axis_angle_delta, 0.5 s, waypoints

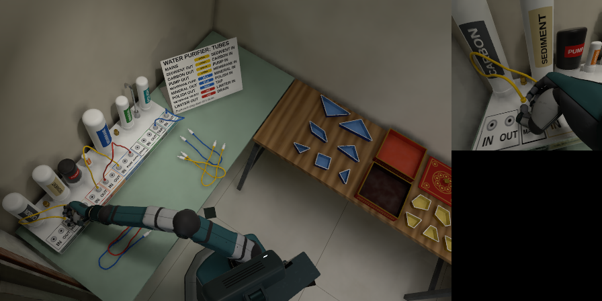R 599 550 85, 2 77 -64, 100 -7 -5, 0, tips 19 33 106, 19 56 110, 6 34 89. Base. Camera -12 351 1580, 32 -34 -89, -56 -82 11

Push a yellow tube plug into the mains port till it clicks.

position: -0.2 0.5 -0.8; rotation: 0.16 0.97 -0.19 0.4; thumb: 0.0 1.3 -0.8; index: 0.4 -1.9 -1.4; middle: 0.0 0.2 0.3
